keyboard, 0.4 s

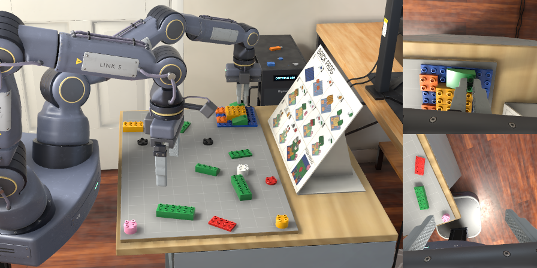R -64 743 1194, 0 100 0, -17 0 -99, 110. L 141 976 1978, 0 100 0, 100 0 5, 9. Base. Camera 1031, 0 49 87, 100 -1 0

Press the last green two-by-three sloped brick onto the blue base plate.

L> f8 x9
